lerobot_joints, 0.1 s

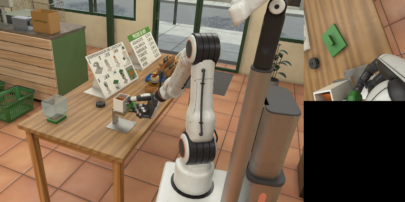R joints 68 5 133 65 42 12, 434 -390 139, 96 16 -23, -12 -50 -86, 17, tips 25 39 154, 25 92 156, 9 64 89, -14 61 80, -31 59 73. Torso joints 430. Base. Camera 90 829 851, 16 -87 -47, -98 -20 4
{"j1.pos": 68.1, "j2.pos": 5.2, "j3.pos": 133.5, "j4.pos": 65.1, "j5.pos": 42.4, "j6.pos": 12.0, "grip.pos": 12, "thumb_x.pos": 25.4, "thumb_y.pos": 39.2, "thumb_z.pos": 154.1, "index_x.pos": 25.1, "index_y.pos": 91.6, "index_z.pos": 156.0, "middle_x.pos": 8.9, "middle_y.pos": 63.6, "middle_z.pos": 88.7, "ring_x.pos": -14.0, "ring_y.pos": 60.8, "ring_z.pos": 79.6, "little_x.pos": -30.9, "little_y.pos": 59.3, "little_z.pos": 72.6, "t1.pos": 430.3, "forward.pos": 0.0, "left.pos": 0.0, "turn_left.pos": 0.0}

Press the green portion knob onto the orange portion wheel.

{"j1.pos": 67.7, "j2.pos": 5.6, "j3.pos": 133.1, "j4.pos": 65.5, "j5.pos": 42.1, "j6.pos": 12.2, "grip.pos": 1, "thumb_x.pos": 26.6, "thumb_y.pos": 56.5, "thumb_z.pos": 148.0, "index_x.pos": 27.9, "index_y.pos": 74.0, "index_z.pos": 147.7, "middle_x.pos": 8.9, "middle_y.pos": 63.6, "middle_z.pos": 88.6, "ring_x.pos": -14.4, "ring_y.pos": 60.5, "ring_z.pos": 79.8, "little_x.pos": -30.1, "little_y.pos": 58.8, "little_z.pos": 73.1, "t1.pos": 430.3, "forward.pos": 0.0, "left.pos": 0.1, "turn_left.pos": 0.0}
